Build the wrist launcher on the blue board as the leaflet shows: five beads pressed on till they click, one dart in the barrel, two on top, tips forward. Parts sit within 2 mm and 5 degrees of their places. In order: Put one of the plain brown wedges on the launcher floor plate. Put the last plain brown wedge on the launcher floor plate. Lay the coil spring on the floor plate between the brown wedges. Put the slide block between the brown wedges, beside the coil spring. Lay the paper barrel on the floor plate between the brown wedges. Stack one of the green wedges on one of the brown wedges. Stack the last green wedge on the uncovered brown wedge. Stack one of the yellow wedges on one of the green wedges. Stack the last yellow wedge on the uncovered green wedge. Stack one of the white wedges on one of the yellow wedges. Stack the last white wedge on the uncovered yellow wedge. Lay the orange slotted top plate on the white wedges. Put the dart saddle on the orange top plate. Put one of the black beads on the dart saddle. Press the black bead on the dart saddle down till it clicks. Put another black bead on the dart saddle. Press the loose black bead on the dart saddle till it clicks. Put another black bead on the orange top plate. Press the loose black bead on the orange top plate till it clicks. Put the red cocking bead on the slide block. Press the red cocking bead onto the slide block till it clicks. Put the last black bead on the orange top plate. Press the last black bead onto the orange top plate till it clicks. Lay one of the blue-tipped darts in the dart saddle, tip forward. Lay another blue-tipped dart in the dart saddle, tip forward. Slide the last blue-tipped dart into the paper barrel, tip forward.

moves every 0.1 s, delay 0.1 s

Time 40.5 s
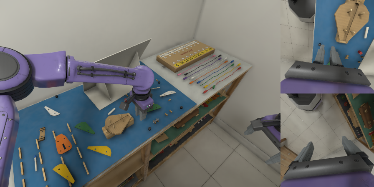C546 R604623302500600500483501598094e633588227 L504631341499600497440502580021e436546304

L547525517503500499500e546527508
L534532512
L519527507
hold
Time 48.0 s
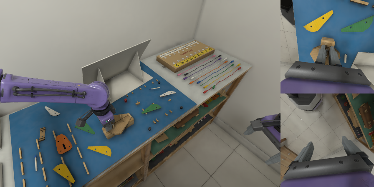C546 R604623302500600499483501598094e633588227 L462639330500600500440500580016e398545290

L501474502
L509475513500501500500
L520479526500502500505
L532488541500503500500
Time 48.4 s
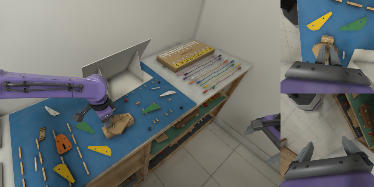C546 R604623302500600500483500598094e633588227 L463630332500600501440500580016e400542290

L538495550499504500500e545508531
L542500555500504500500e550515533
L542501556500505500500e552521532
L542502556501505500500
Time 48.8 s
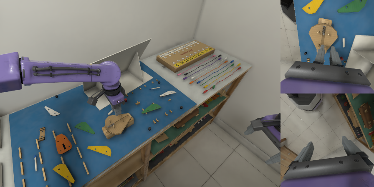C546 R604623302500600499483501598094e633588227 L475628348500600499444500583021e416546300

L542503556501505499500
L543507556501505499500
L542513554501505499500
L534524545
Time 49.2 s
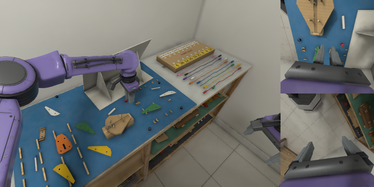C546 R604623302500600500483501598094e633588227 L491630369500600499449501586021e437557308

L525533533
L514528519502501500500
L506517509
hold
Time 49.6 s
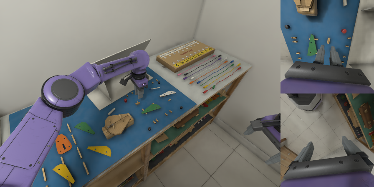C546 R604623302500600499483501598094e633588227 L497639377500600499451501587021e451569309

hold
hold
hold
hold
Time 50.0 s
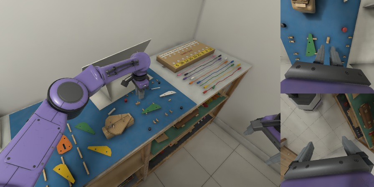C546 R604623302500600499483501598094e633588227 L497639378500600500451500587021e451569309

L497510499500500500496
L495520498
L493529497
L494531498e495517503
L496529499e497517501
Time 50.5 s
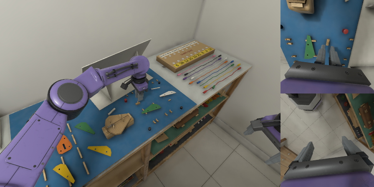C546 R604623302500600499483501598094e633588227 L496646377500600500451500587017e450572310

L499524499
L499515500
L500507500
hold
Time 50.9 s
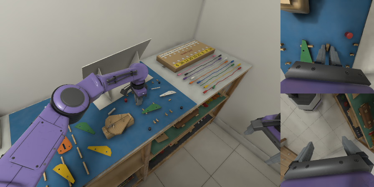C546 R604623302500600499483501598094e633588227 L495653377500600500451500587017e450576310

hold
hold
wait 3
L500500500500501500483
hold
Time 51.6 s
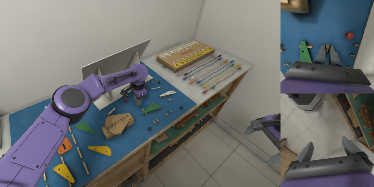C546 R604623302500600499483501598094e633588227 L495653377500600500451500587012e450576310

hold
hold
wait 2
L496484494500499500500
L493468488
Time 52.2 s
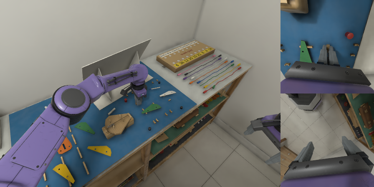C546 R604623302500600499483501598094e633588227 L495653377500600500452500588009e449575310

L487452480500497500500
L483447472499496500500
L477449464499495500500e452449489
L473455457499495500500e449453484
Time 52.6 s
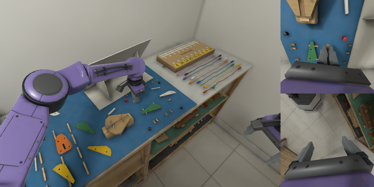C546 R604623302500600499483501598094e633588227 L490637369500600501448499586009e436558309

L470467450499495500500e446459480
L467478445499494500500e448465476
L465489442498494500500e450472474
L465497443498495500500e453479474
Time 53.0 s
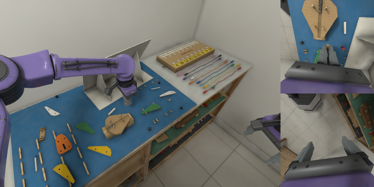C546 R604623302500600499483501598094e633588227 L480628352500600502443499582009e419545301

L471507451498496500500e463488479
L478513463e473496486
L487513478
hold
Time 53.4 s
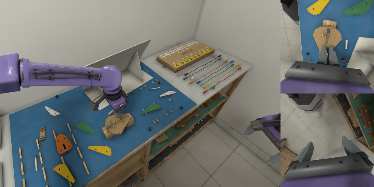C546 R604623302500600499483501598094e633588227 L472631338501600500440500580009e408543295

hold
hold
hold
hold
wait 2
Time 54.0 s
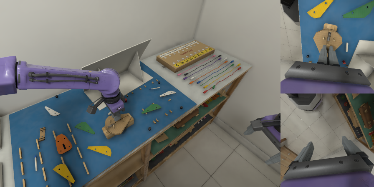C546 R604623302500600499483501598094e633588227 L472631337500600500440500580009e407543295

hold
L500511501
L500521501
L500527501500499501500
L500524500
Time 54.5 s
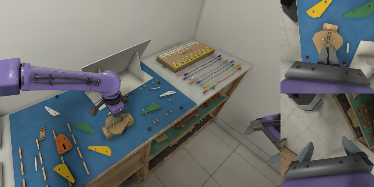C546 R604623302500600499483501598094e633588227 L472637337500600499440500580009e409545297

L500515500
L499507498
hold
hold
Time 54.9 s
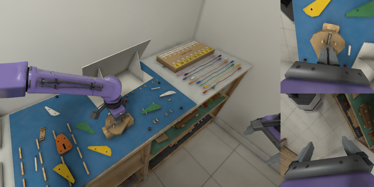C546 R604623302500600500483500598094e633588227 L472640338500600500440500580009e409546298

hold
L499500499
L499498500
hold
L500498501
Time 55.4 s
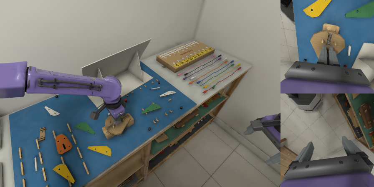C546 R604623302500600499483501598094e633588227 L472639337500600500439500580009e409545297

L501499501
L501500501
L500502500
L500504500
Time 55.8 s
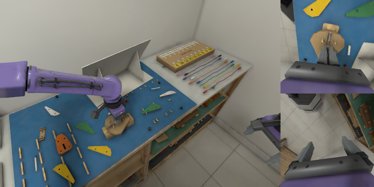C546 R604623302500600499483501598094e633588227 L472640338500600500439500580009e410545297

L499504499
hold
L498502499
hold
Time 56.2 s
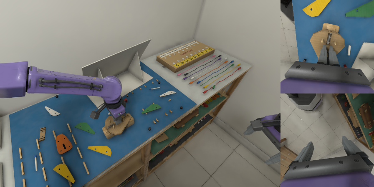C546 R604623302500600499483501598094e633588227 L472640338500600500440500580009e409545297

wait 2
L499500499
L499498499
L501498499e498502500
L502498500
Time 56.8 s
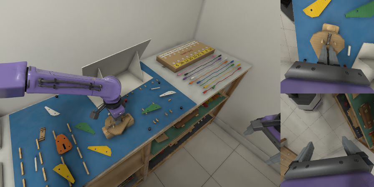C546 R604623302500600499483501598094e633588227 L472639337500600500439500580009e409545297

hold
L501500500
L501502500
L500504500
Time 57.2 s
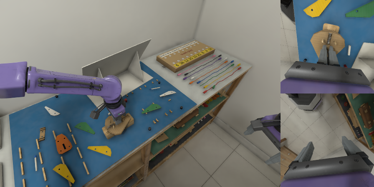C546 R604623302500600499483501598094e633588227 L472639337499600500439500580009e409546297

hold
L498502499
hold
hold
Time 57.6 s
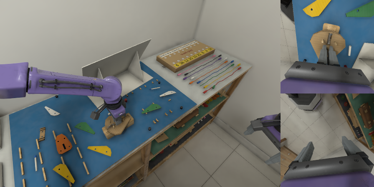C546 R604623302500600499483501598094e633588227 L472640337500600500440500580009e409546297

hold
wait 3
L500500501
L500500501500500500510
L500500501500500500507
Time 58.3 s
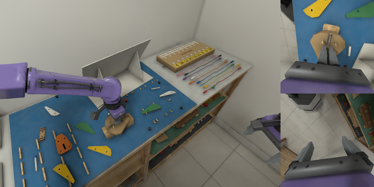C546 R604623302500600499483501598094e633588227 L472640337500600500439500580019e409546298

hold
hold
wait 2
L500492500
L500484499
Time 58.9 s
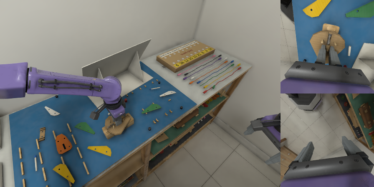C546 R604623302500600499483501598094e633588227 L472640337500600500439500580016e409546297

L500474500
L499470502
L495471513500498500500
L491478527500494500505e500499499
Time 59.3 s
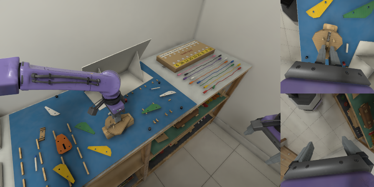C546 R604623302500600499483501598094e633588227 L471631338500600500439500579016e408542295

L486489543500489500500e505507506
L483501553500484500500e510514513
L482516555500482500500
L484528551500482500500
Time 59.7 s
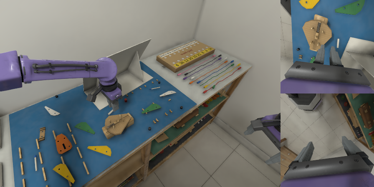C546 R604623302500600500483501598094e633588227 L466629354500600500428500569021e411545298

L486538540501485500500
L490539530501489500500
L494530517
L497516508501497500500
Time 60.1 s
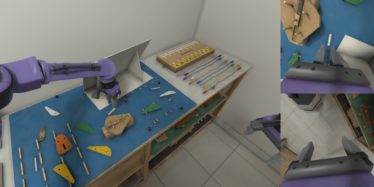C546 R604623302500600499483501598094e633588227 L462641365500600499419500558021e416553303

hold
hold
L500500500
hold
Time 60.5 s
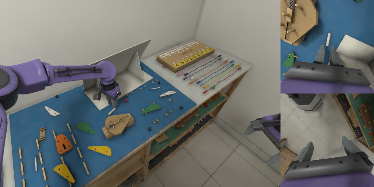C546 R604623302500600499483501598094e633588227 L462643366500600500418500557021e416554304

hold
hold
L498508498500500500496
L497516496
L496523495e495512502
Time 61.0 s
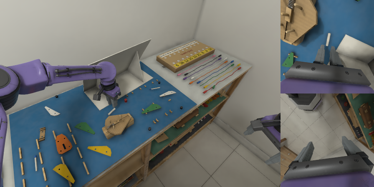C546 R604623302500600499483501598094e633588227 L461645365500600500418500557017e416555304

L497524496
L498523497
L499519499
L500512499
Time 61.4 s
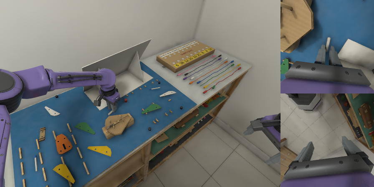C546 R604623302500600499483501598094e633588227 L461652364500600500418500557017e416559305

hold
hold
hold
L500500500500500500490
